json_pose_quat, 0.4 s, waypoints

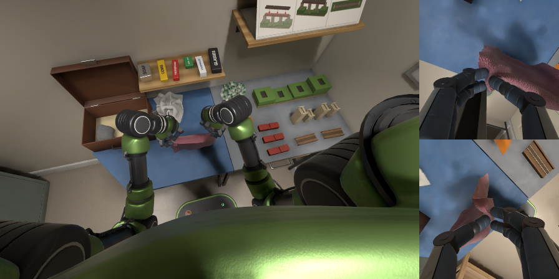R 406 -102 228, 5 0 -100, -69 -73 -3, 0, tips 0 -7 141, 12 10 145, -12 8 144. L 407 65 227, 5 0 -100, 30 -95 2, 0, tips 0 8 141, 12 -9 144, -12 -10 144. Base. Camera 90 -14 869, 40 -10 -91, -24 -97 0
{"right": {"position": [0.406, -0.102, 0.228], "rotation": [0.009, -0.929, 0.369, -0.025], "gripper": 0.000, "thumb": [0.000, -0.007, 0.141], "index": [0.012, 0.010, 0.145], "middle": [-0.012, 0.008, 0.144]}, "left": {"position": [0.407, 0.065, 0.227], "rotation": [0.006, 0.988, 0.154, 0.027], "gripper": 0.000, "thumb": [0.000, 0.008, 0.141], "index": [0.012, -0.009, 0.144], "middle": [-0.012, -0.010, 0.144]}, "base": [0.000, 0.000, 0.000]}

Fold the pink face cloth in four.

{"right": {"position": [0.432, -0.102, 0.213], "rotation": [0.014, -0.918, 0.394, -0.029], "thumb": [0.000, 0.011, 0.132], "index": [0.012, -0.007, 0.136], "middle": [-0.012, -0.006, 0.137]}, "left": {"position": [0.434, 0.065, 0.213], "rotation": [0.008, 0.987, 0.155, 0.031], "thumb": [0.000, -0.010, 0.131], "index": [0.012, 0.006, 0.137], "middle": [-0.012, 0.005, 0.138]}}
